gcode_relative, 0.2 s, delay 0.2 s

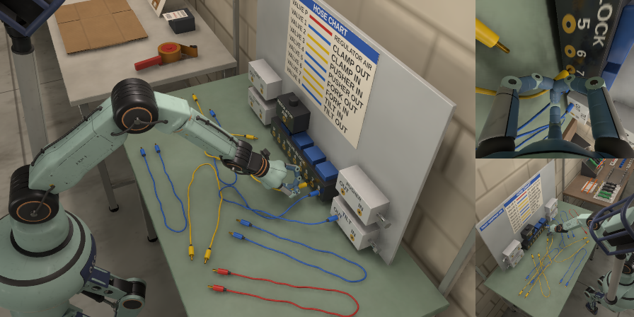R 682 167 43, 74 11 -66, 63 -42 65, 1, tips 0 -10 134, 5 3 130, -9 6 134. Base. Camera 485 -798 1105, 1 72 -70, 100 -2 0

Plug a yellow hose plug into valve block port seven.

G91 G1 X3.4 Y-1.9 Z-1.6 A0.0 B0.0 C0.0 S0.0
